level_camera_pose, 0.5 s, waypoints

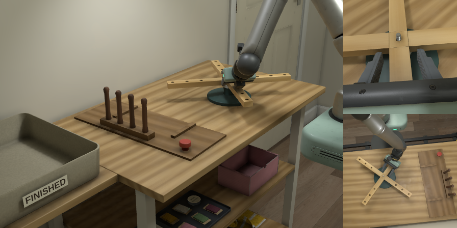R 218 608 1634, -12 59 80, 99 0 15, 56. Base. Camera 687, -1 41 91, 100 2 0
R555652658488559580599500515056 B500500500

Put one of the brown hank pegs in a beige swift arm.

R555649657488559580599500515056
